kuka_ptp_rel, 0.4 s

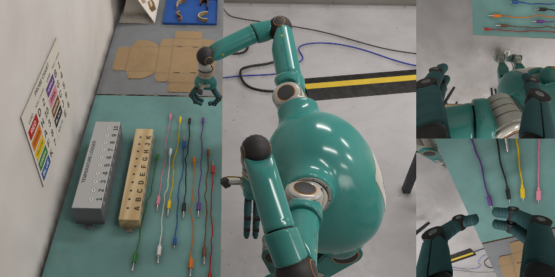R joints 90 115 -77 117 -76 73 -144, 379 -456 101, 0 1 -100, 97 -23 0, 20, tips 0 -19 130, 12 18 130, -12 18 130. L joints 115 107 -32 132 -33 115 -17, 224 291 350, 0 -1 -100, 0 -100 1, 126, tips 0 75 145, 12 -74 147, -12 -74 147. Torso joints 413. Base. Camera 305 1176 1449, 3 -73 -69, -100 -4 0

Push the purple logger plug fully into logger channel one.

R: PTP_REL {A1 -1.02, A2 -0.92, A3 -0.14, A4 -0.14, A5 -0.66, A6 -0.60, A7 -8.84}
R: GRIP(21.1)
